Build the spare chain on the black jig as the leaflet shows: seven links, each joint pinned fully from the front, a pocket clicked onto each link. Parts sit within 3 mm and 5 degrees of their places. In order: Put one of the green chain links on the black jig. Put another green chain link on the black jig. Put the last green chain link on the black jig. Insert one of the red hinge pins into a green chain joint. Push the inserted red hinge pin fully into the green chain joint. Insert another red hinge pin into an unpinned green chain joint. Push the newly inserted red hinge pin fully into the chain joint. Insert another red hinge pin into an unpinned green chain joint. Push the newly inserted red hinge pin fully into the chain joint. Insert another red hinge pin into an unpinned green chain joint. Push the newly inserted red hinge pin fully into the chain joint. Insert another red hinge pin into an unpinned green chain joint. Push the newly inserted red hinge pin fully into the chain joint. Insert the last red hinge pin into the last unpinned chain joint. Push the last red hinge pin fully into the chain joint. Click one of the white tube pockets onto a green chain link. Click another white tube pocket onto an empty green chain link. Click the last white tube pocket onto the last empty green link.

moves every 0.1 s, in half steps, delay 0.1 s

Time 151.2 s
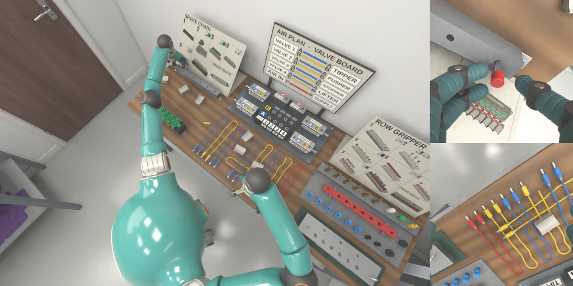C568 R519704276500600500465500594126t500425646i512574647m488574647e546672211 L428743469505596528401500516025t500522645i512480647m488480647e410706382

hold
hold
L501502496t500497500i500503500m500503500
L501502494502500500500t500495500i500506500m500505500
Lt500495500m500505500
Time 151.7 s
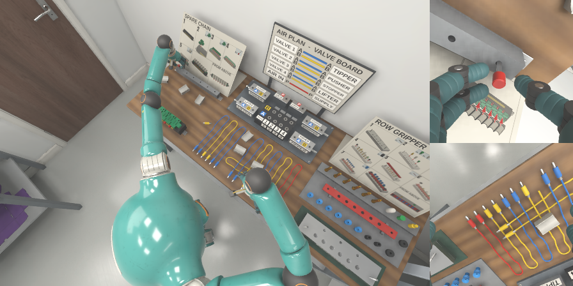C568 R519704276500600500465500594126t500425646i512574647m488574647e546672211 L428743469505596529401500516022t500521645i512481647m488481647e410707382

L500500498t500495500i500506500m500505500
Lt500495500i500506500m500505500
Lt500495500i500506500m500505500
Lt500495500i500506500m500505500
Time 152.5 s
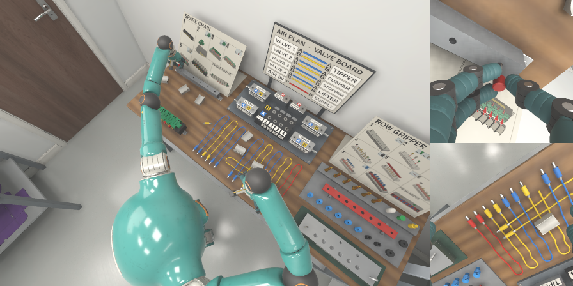C568 R519704276500600500465500594126t500425646i512574647m488574647e546672211 L428743469505595529401500516004t500512646i512492647m488489647e408708382

Lt500492496i500505497
L500496500m500506498
L500476500
L498454500
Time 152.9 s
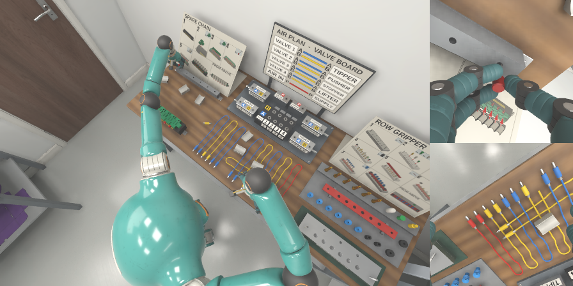C568 R519704276500600500465500594126t500425646i512574647m488574647e546672211 L428741469505596529401500516001t500511645i512493646m488490647e409707382

L498438498500502500500i500503499
L497438495502506500500
L491458484506518499500e472506496
L482480471510528500500
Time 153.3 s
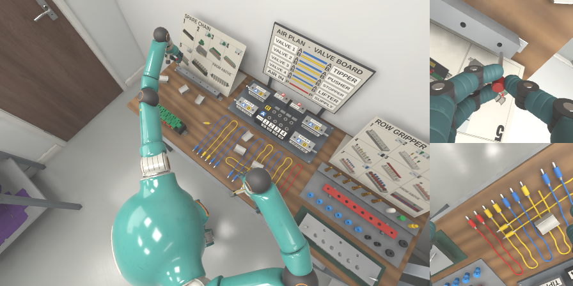C568 R519704276500600500465500594126t500425646i512574647m488574647e546672211 L428729467507595531403500523001t500510645i512494646m488490647e407702381

L473490467512532503500
L473490465514536503500
L469500454518548504500m500507497
L460508440525562508500
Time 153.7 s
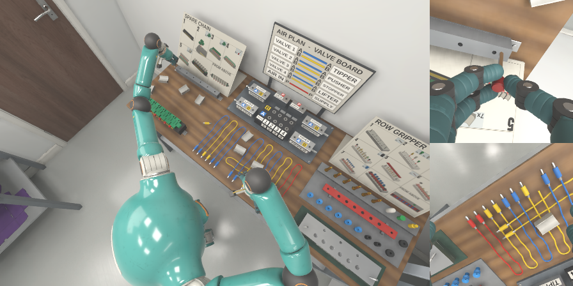C568 R519704276500600500465500594126t500425646i512574647m488574647e546672211 L422727458515591539414493551001t500510645i512494646m488490647e392714376

L452510432532568511500e408576434
L452510430534568512500e408564424
L455512428536566514500
L456514431539564517500
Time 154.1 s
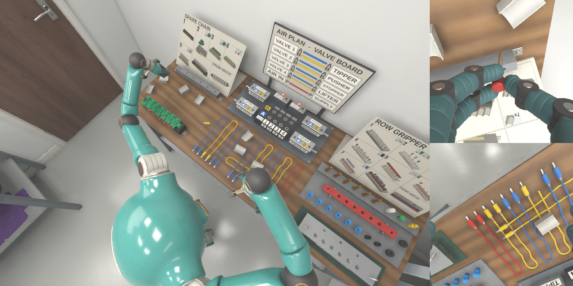C568 R519704276500600500465500594126t500425646i512574647m488574647e546672211 L412729443529581550451467581001t500510645i512494646m488490646e373730360

L458514431541562517500
L456514431543560518500
L456512433547558521500e470560407
L456512433550556524500e480558405
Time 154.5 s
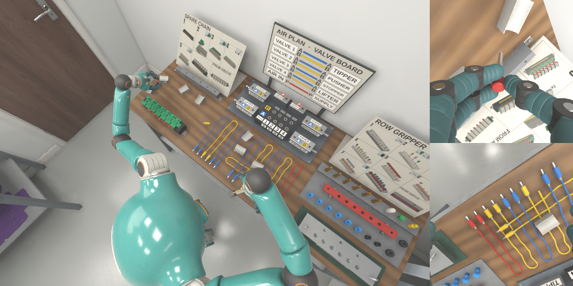C568 R519704276500600500465500594126t500425646i512574647m488574647e546672211 L402732428543568560495436576001t500510645i512494646m488490646e363743340

L456512433552552526500e489556403
L456512433554548526500
L458514433555546527500
L456514433559544528500
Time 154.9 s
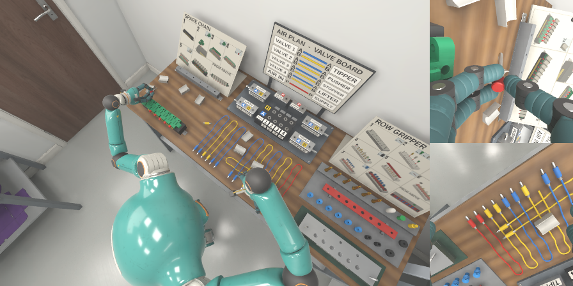C568 R519704276500600500465500594126t500425646i512574647m488574647e546672211 L393734413554552567534414539001t500510645i512494646m488490646e362754318

L456512433561540530500e528546422
L458512433563536531500e536544432
L458516433563532531500i500501500m500507497e538538439
L455520435565530531500e540534448
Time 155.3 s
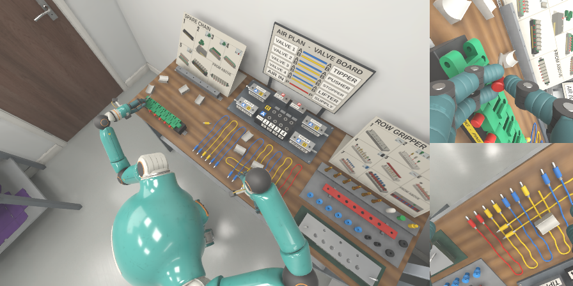C568 R519704276500600500465500594126t500425646i512574647m488574647e546672211 L383737398563532571557419486001t500510645i512494646m488490646e370764302

L457534435565526531500e547536455
L460550440561520530500
L474556459542512522500
L488550481522506511500
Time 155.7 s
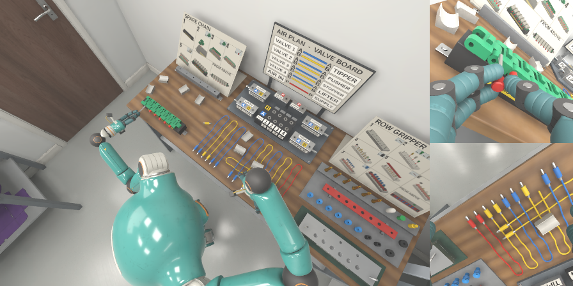C568 R519704276500600500465500594126t500425646i512574647m488574647e546672211 L375746385568516571567447448001t500510645i512494646m488490646e380771293

L497532495t500495499i500501500
Lt500496499i500499500m500506498
L500502500
hold
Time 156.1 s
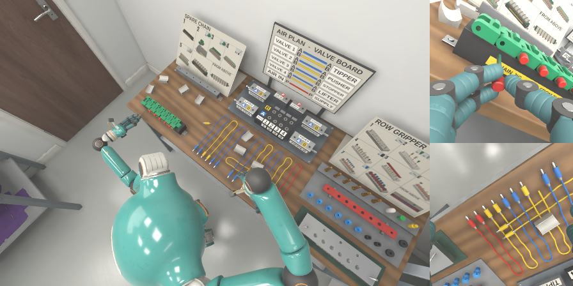C568 R519704276500600500465500594126t500425646i512574647m488574647e546672211 L375750385569514571567450445001t500510645i512494646m488490646e381772293

L500498502500502500500
L502488511500504502500
L502480517498506502500
L501484513498506502500
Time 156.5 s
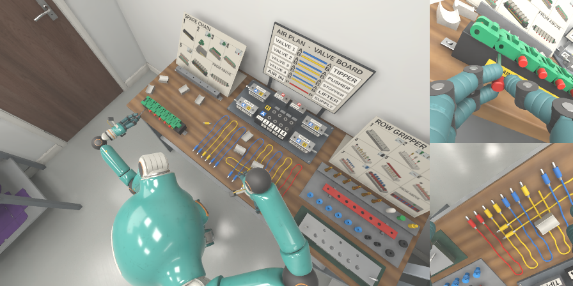C568 R519704276500600500465500594126t500425646i512574647m488574647e546672211 L375748387571515569566450444001t500510645i512493646m488490647e379770295

hold
hold
hold
L503500503502498500500
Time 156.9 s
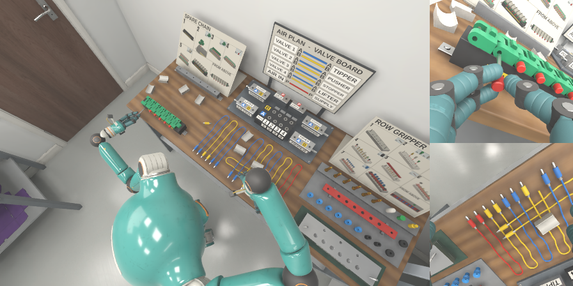C568 R519704276500600500465500594126t500425646i512574647m488574647e546672211 L375747387572516568565450443001t500510645i512493646m488490647e378770296

L505500503
L505500505500498498500
L505500505
L505500505500500500500
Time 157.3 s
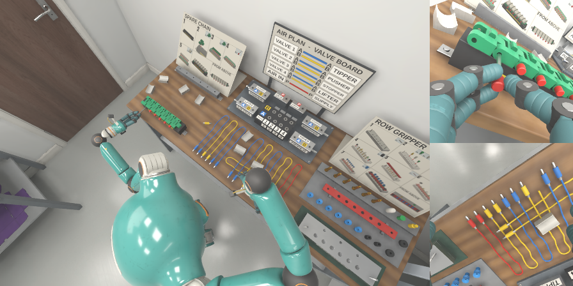C568 R519704276500600500465500594126t500425646i512574647m488574647e546672211 L376747388571515569566450444001t500510645i512493646m488490647e379770296

L505500505
hold
hold
hold
L506500508
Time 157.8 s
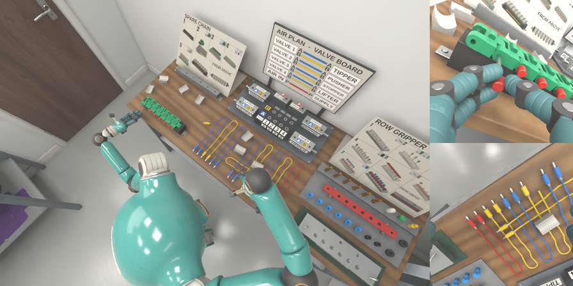C568 R519704276500600500465500594126t500425646i512574647m488574647e546672211 L377747389571515569566450444001t500510645i512493646m488490647e379770296

L511500515
L516500520e508506518
L519498523
L519498523
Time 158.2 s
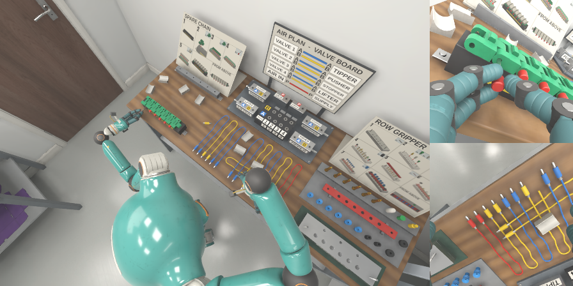C568 R519704276500600500465500594126t500425646i512574647m488574647e546672211 L379747392571515569566450443001t500510645i512493646m488490647e380771300

L518500520
L513500515
L508500510
L505500505
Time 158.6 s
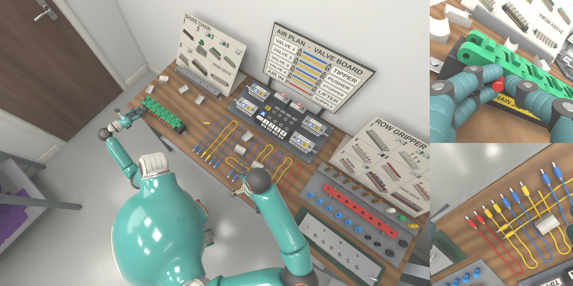C568 R519704276500600500465500594126t500425646i512574647m488574647e546672211 L383747396571515569566450444001t500510645i512493646m488490647e381772302

L502500502
hold
hold
L498500498t500497498m500505498
Lt500499499m500502499
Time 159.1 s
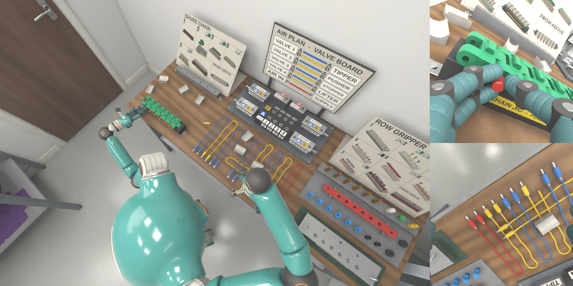C568 R519704276500600500465500594126t500425646i512574647m488574647e546672211 L383747397571515569566450444001t500510645i512493646m488490647e381772302

Lt500501500i500499500m500499500
Lt500502500i500497500m500498500
Lt500503500i500496500m500497500
Lt500504500i500495500m500496500
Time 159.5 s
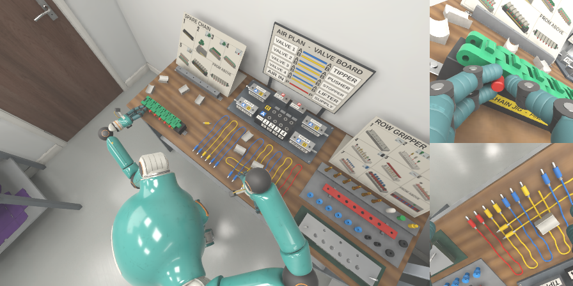C568 R519704276500600500465500594126t500425646i512574647m488574647e546672211 L383747397571515569566450444005t500512645i512492646m488488647e381772302

L498500500t500512500i500485500m500487499
L498500498t500512501i500485501m500488500
L494500492t500509500
L489500487t500504500i500495500
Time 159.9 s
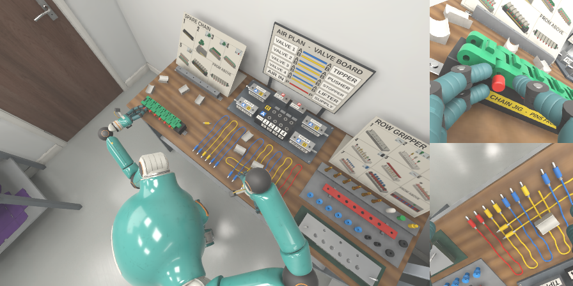C568 R519704276500600500465500594126t500425646i512574647m488574647e546672211 L383747396571515569566450444028t500523646i512478646m488477646e381772301

L486500482m500499500
L486502482
L490500490
hold
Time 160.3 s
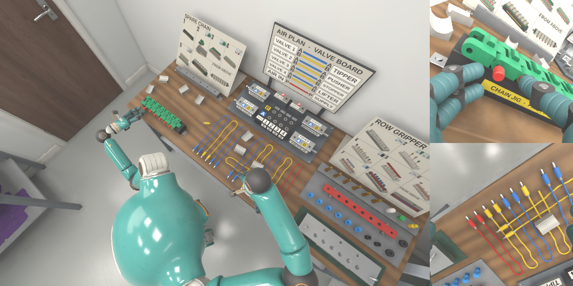C568 R519704276500600500465500594126t500425646i512574647m488574647e546672211 L380747393571515569566450444033t500526645i512475646m488475647e380771299

L500500500
hold
L503500497
L518500484
L533500473
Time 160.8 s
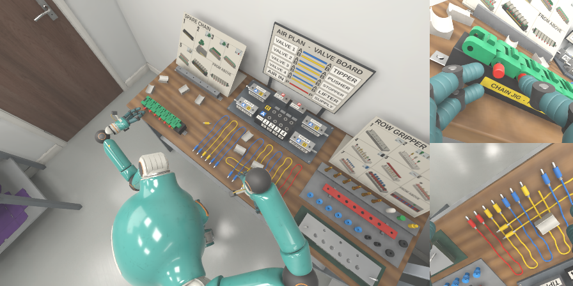C568 R519704276500600500465500594126t500425646i512574647m488574647e546672211 L380747392571515569566450444033t500526645i512475646m488475647e381772297

L529500482e521512488
L516500500
L508500510
L506500510
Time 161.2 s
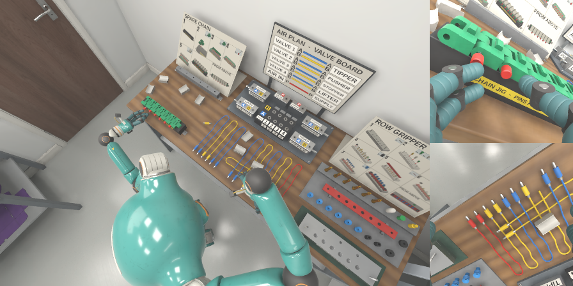C568 R519704276500600500465500594126t500425646i512574647m488574647e546672211 L385747389571515569566450444033t500526645i512475646m488475647e384774296

L508500508
L508500508
hold
L505500505
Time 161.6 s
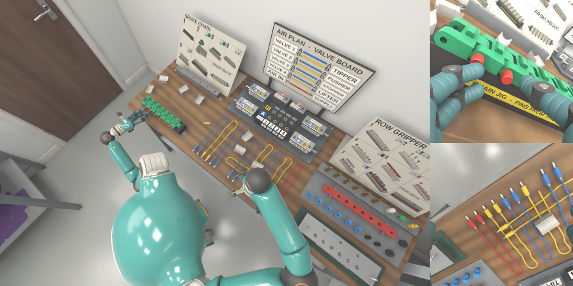C568 R519704276500600500465500594126t500425646i512574647m488574647e546672211 L386747391570515569566450444033t500526645i512476646m488475647e384774297

Li500499501
L505500503500502500500
L504498501
L494482490i500498502
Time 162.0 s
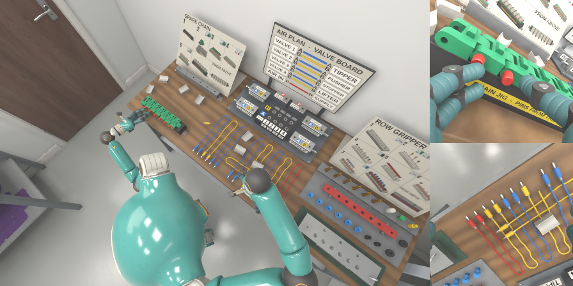C568 R519704276500600500465500594126t500425646i512574647m488574647e546672211 L386747391571516569566450444033t500526645i512476646m488475647e384774297

L486464482
L487450485i500500501
L495448493i500501499
L498468500i500501499
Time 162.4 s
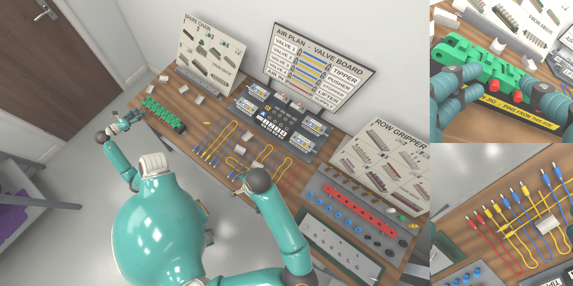C568 R519704276500600500465500594126t500425646i512574647m488574647e546672211 L384737388571516569566450444034t500526645i512474647m488475647e378770297

L500490502
hold
hold
L521486509502502509500t500504500i500496500m500496500e496498516
L545472520504504519500t500513500i500487500m500487500e491494529
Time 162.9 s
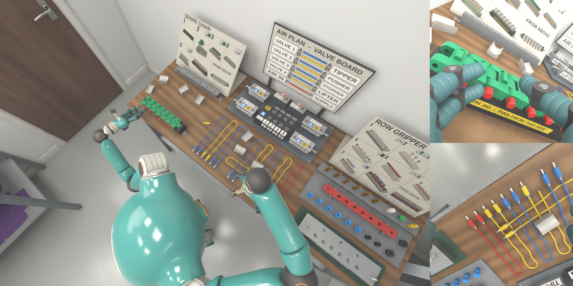C568 R519704276500600500465500594126t500425646i512574647m488574647e546672211 L385735388571516569566451443034t500526645i512475647m488475647e377770298

L570476534506506528500t500517500i500483500m500483500e489492539
L586488544509508535500i500487500e493494548
L594496548510510539500e493492558
L596498548510510539500e493488566
